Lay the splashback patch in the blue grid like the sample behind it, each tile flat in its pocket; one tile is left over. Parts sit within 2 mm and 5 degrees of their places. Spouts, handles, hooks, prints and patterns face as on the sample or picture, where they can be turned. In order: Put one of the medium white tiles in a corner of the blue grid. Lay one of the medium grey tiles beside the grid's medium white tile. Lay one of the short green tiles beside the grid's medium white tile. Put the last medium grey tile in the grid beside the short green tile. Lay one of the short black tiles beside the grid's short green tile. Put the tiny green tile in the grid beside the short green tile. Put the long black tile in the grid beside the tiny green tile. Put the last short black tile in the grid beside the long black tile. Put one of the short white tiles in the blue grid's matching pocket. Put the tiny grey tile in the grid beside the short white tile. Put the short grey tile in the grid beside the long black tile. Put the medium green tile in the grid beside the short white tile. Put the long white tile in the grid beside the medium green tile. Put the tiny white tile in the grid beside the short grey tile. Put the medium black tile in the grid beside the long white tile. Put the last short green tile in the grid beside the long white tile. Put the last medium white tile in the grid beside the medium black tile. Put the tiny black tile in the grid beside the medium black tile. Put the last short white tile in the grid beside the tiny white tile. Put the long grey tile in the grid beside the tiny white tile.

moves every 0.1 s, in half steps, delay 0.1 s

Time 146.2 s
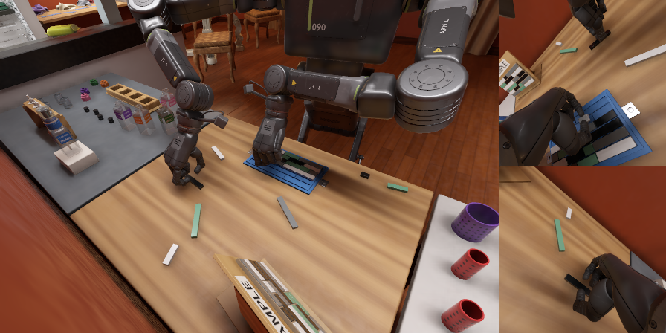C542 R456622373508599509437513423010t518529607i518565608m507543574r490540566l479539560e433534449 L510620385519598510558480579003t518467607i518442609m506456565r490459558l478458552e576556349

hold
hold
R500500500501506501500 L503506500501498501500
R499504499501512501500 L506514500
R499506499500510500500 L506514500501498501500
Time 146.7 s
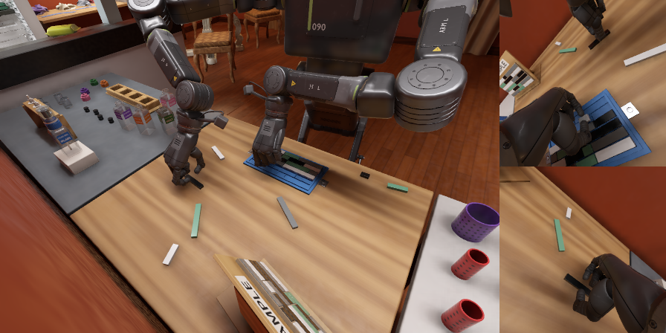C542 R455622373508599510435513425010t518529607i518565608m507543574r490540566l479539560e434535448 L510621385519598511557480580003t518467607i518442609m506456565r490459558l478458552e577557350

R500508500 L504508502
R501510501 L500502503
R503510500 L498500504501500501500
R503508500 L500498500507500507500
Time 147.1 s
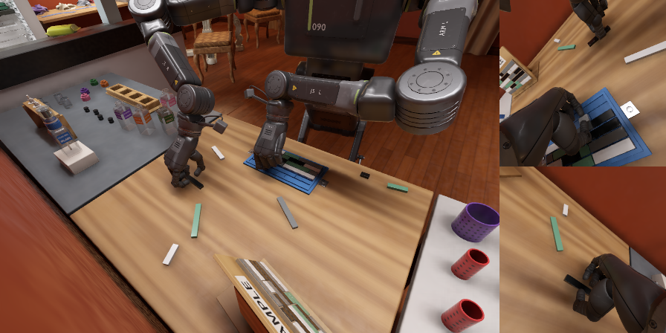C542 R455624373509599509432513427010t518529607i518565608m507543574r490540566l479539560e434536448 L510623385518598511557480580003t518467607i518442609m506456565r490459558l478458552e577558350

R503504500 L503500497512500516500
L503500497511500515500
R503498500 L503500497505500509500
L503498500
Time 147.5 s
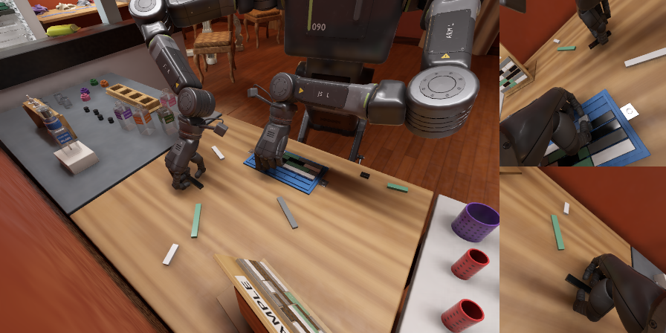C542 R455626373509599509432513427010t518529607i518565608m507543574r490540566l479539560e434537448 L510623385510598518559480578003t518467607i518443609m506456565r490459558l478458552e583560348

hold
R501498501
hold
hold
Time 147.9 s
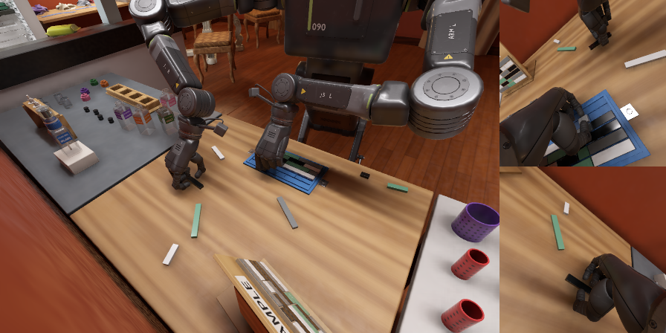C542 R455626373509599509432513427010t518529607i518565608m507543574r490540566l479539560e434537448 L510624385510598518559480578003t518467607i518443609m506456565r490459558l478458552e583560348

hold
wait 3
Rt500505500i500495500 Lt500498499i500503498
Lt499500500i500501500
Ri500495500 Lt500501500i500499500
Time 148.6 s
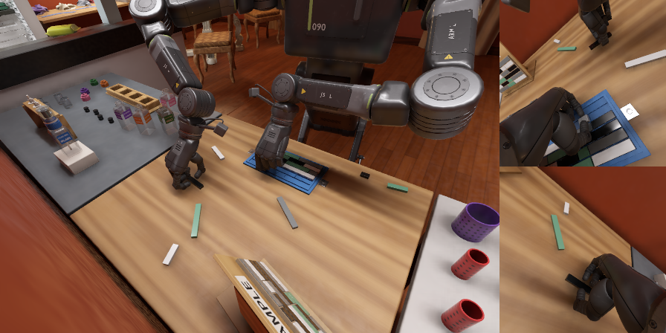C542 R455626373509599509432513427005t518533607i518561608m507543574r490540566l479539560e434537448 L510624385510598518559480578003t518467607i518443609m506456565r490459558l478458552e583560348

Rt500502500i501495500 Lt500502500i500498500
Ri501495500 Lt501503500i500497500
Rt500498499i500499499 Lt500503500i499495500m500501504r500500502l500502502
R504498502t500501498i500498498m500500499r500500499l500500499 Lt500500499m500500506r500500504l500502503
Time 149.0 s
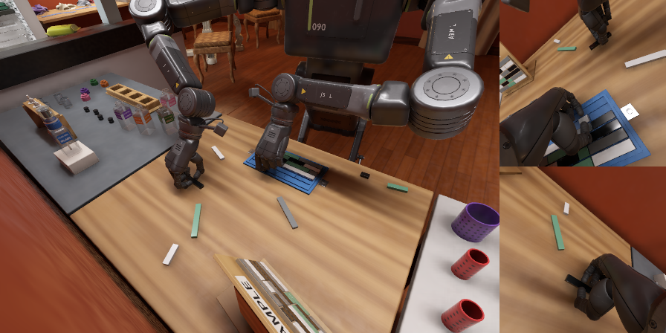C542 R455626373509599509432513427003t517533607i518558608m507543574r490540566l479539560e434537448 L510624385510598518559480578008t518470607i518438609m506456567r490459559l478460554e583560348

Rt500503498i500498498m500500497r500500497l501500497 Lt500499500i500498499m500500506r500501503l500501502
Ri501496498 Lt500499500m500500505r500500502l501500502
Rm500500497r500500497l501501497 Lr500500502
Ri501495498m500500497r500500497 Lr500499503l501500502
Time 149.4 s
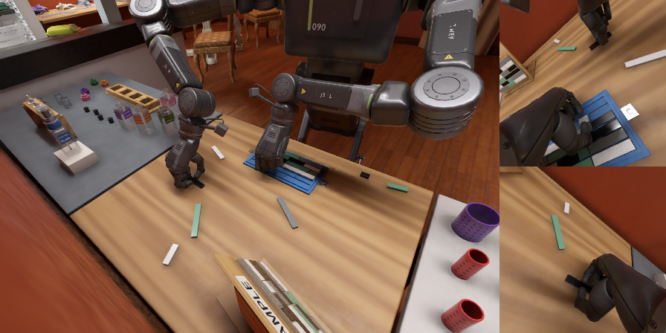C542 R455626373509599509432513427003t517533607i519558608m507543571r490540563l479539556e434537448 L510624385510598518559480578007t518469607i518437608m506456573r490459562l478460556e583560348

Rt500503498m500500497r500500497l500500498 Lm500500501r500500502
Rm500500497r500500497l500500498 Lm500500501r500500502l500500502
R503496500 Lt500501500i500498500l500500502
R503490500m500500497r500501498l500501498 L503492500
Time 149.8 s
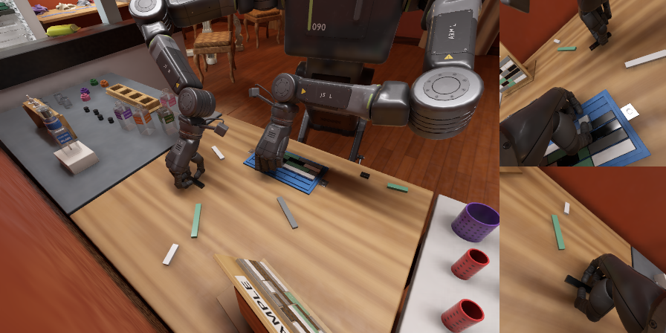C542 R455626373509599509432513427003t517533607i519558608m507544567r491540559l479540554e434537448 L510624385510598518559480578008t518469607i518437608m506457574r490459565l478460558e583560348

R503482500e499486499 L504482502r500501501
R510474502 L513476496t500501500l501501501
R521470502m500501499r499501499l500501499 L527472491
R539472504503500500500 L549476479500498500500e540480476
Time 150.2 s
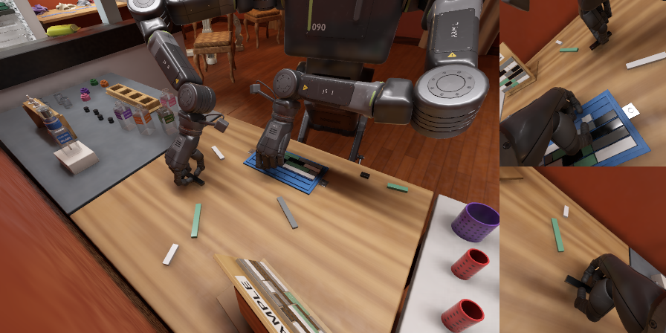C542 R457621373509599509432513427003t517533607i519558608m507544565r490541558l479541552e434534448 L512620384510598518559480578010t518470606i518435608m506456574r490460566l479461560e585558346

R559472505 L572480471499496501500e560478471
R579478506503498497500 L595490461497494500500e589482469
R592484508 L611494454497494500500e611484473
R596492509503498497500 L619498455497494500500e624482480
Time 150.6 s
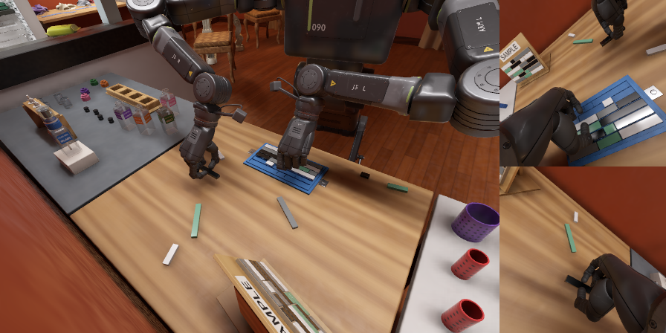C542 R474617374510599511433515427003t517533607i519558608m507544565r490541557l478541552e435534441 L533617375509598516555482581010t518471607i518435608m506456574r490460566l479461560e603554340

R596496509 L619498458497494500500e631480491
R596498509504500499500 L619498458497494500500e636474502
R597498511 L620500459497492500500e640468512
R594500511504498499500 L622500463497492500500e642466526
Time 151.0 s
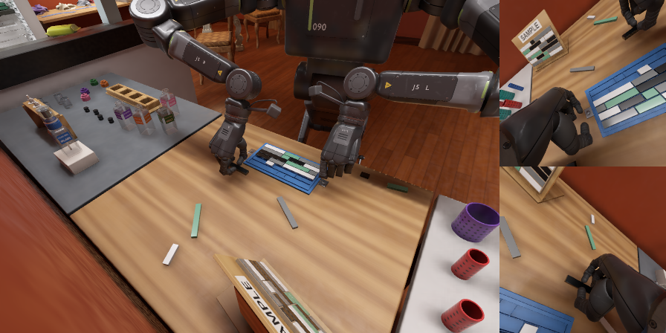C542 R491617376511599513433517427003t517533607i519558608m507544565r490541557l478541552e441538429 L554617367507599515552483584010t518471607i518435608m506456574r490460566l479461560e630549340

R594498511 L623498465497492500500e644464543
R590498509503500497500 L616500469496492501500e638464557
R586500510503500497500 L610506474496492501500e626464568
R572504507 L595512482497492500500
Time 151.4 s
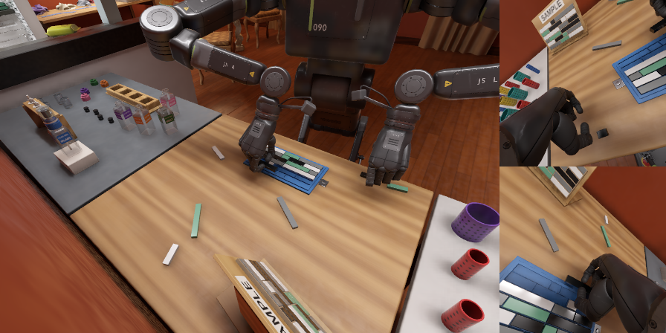C542 R510617377512598515434519427003t517533607i519558608m507544565r490541557l478541552e451542416 L579618360506599513547486587010t518471607i518435608m506456574r490460566l479461560e659541351

R555510506501498499500 L574514489496494498500
R535512506 L548514493499496499500
R520512504 L527510497499496499500
R507510502 L511508498
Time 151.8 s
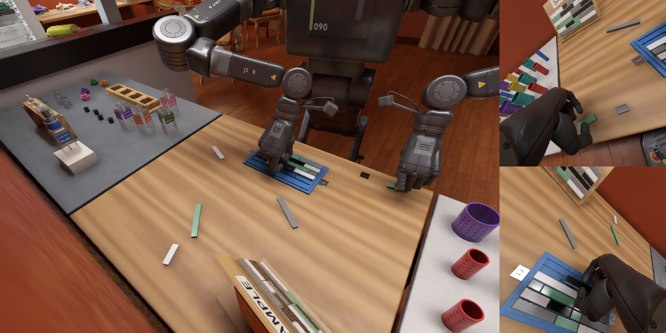C542 R519619378512598516435520427003t517533607i519558608m507544565r490541557l478541552e457547411 L590621358505599512544487589010t518471607i518435608m506456574r490460566l479461560e670538359

L503504500
R499502501 L499502501500500500500
hold
hold
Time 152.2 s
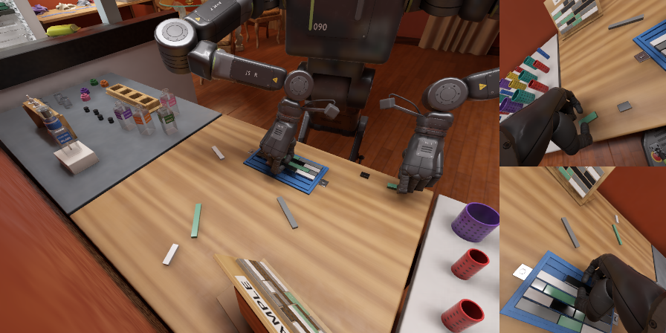C542 R520620378512598516435520427003t517533607i519558608m507544565r490541557l478541552e457547411 L591622358506599512544487589010t518471607i518435608m506456574r490460566l479461560e670539359

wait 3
R496498501 L497498500
hold
hold
R499500501
L499498501
hold
R499500501499502501500 L499502501
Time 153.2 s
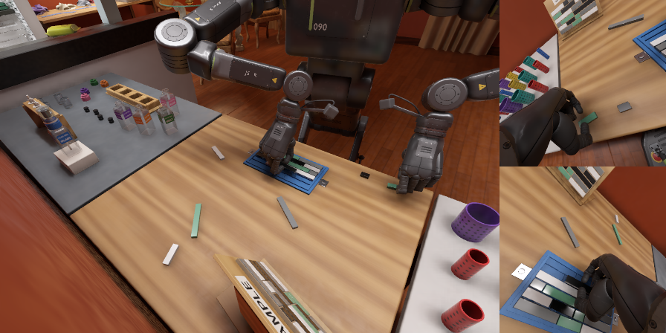C542 R519621378512598516435520427003t517533607i519558608m507544565r490541557l478541552e457547411 L591622357506599511544487589010t518471607i518435608m506456574r490460566l479461560e670539359

R500502500496502504500 L499508501
R500506500493502504500 L499514501
R499508501 L497514500
R498508504499500501500 L497510500
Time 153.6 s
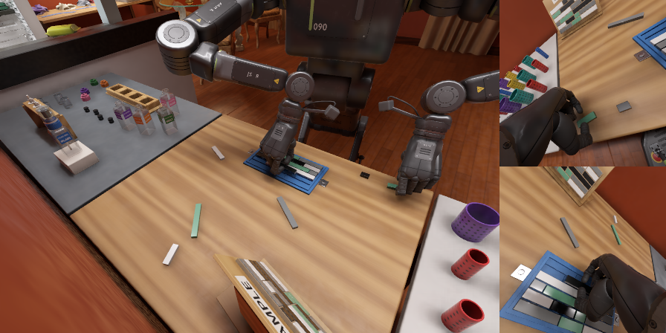C542 R519622378510599513434516427003t517533607i519558608m507544565r490541557l478541552e458549411 L591624357506599512544487589010t518471607i518435608m506456574r490460566l479461560e669540359

R500508503 L499508501
hold
R501502499
R500500497499500499500
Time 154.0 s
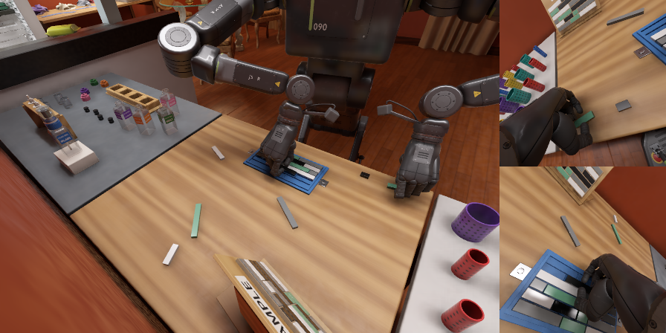C542 R519623378510599513434516427003t517533607i519558608m507544565r490541557l478541552e458550410 L590626357506599512544487589010t518471607i518435608m506456574r490460566l479461560e669541358

R499500499497500494500
R496500501497500494500
R496500501
R497500500499500499500
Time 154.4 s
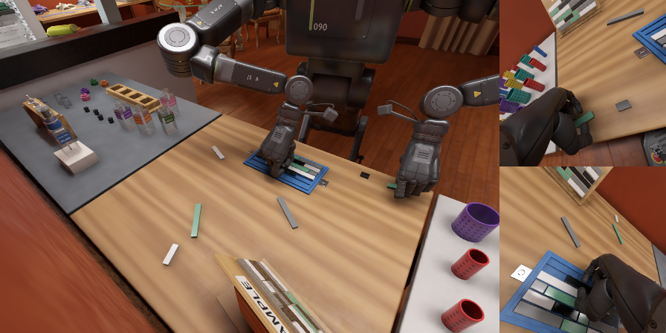C542 R519623378512599511434517427003t517533607i519558608m507544565r490541557l478541552e457550412 L590626357506599512544487589010t518471607i518435608m506456574r490460566l479461560e669541358

R499500501e500494497
hold
hold
Ri500497499r500501500 Lt500497500i500503500
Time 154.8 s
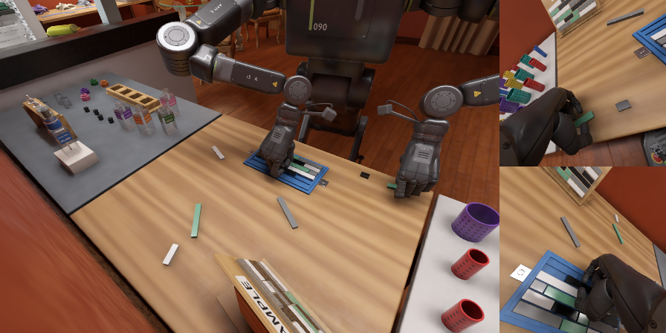C542 R519624378513599511434517427003t517533607i519558608m507544565r490541557l478541552e457549412 L591626357506599512544487589010t518471607i518435608m506456574r490460566l479461560e669541359

Rt500501500i500499500 Lt500495500i500505500
Rt500499500i500501500r500499500 Li500505500
Rt500498500r500499500 Li501505500
Rt500497500i500503500 Li501505500
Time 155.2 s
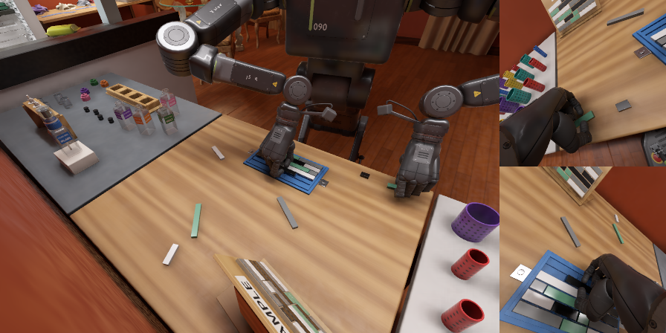C542 R519624378513599511434517427004t517533607i518558608m507544565r490541557l478541552e457549412 L590626357506599511544487589003t518466607i518440608m506457574r490460566l479461560e669541358

Ri499505500m500499504r500500503l500498502 Li500503500
Rt500499500m500500506r500499504l501497503 Lt500500498i500501498l500500499
Rm500499507l500499505 Lt500497497i500502497m500500497r500500497l500500497
Rt500501500m499500505r500500502l500500504 Li500502498l501500497
